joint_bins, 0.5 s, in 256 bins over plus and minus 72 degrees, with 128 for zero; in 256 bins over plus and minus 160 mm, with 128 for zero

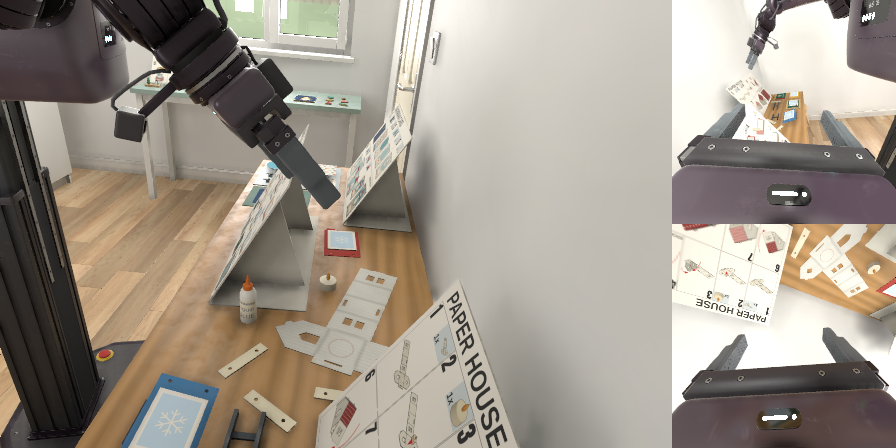R joints 61 120 -60 125 -45 6 -88, 430 -474 1119, 64 2 -77, -20 97 -14, 110. L joints 25 79 -50 129 -21 46 -144, 321 61 1098, -13 -99 -7, -96 14 -24, 110. Torso joints 780. Base. Camera 375 -881 1280, 20 87 -46, 98 -18 8

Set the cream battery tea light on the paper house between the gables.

128 129 128 129 128 128 128 255 127 129 128 129 129 128 128 255 128 168 67 101
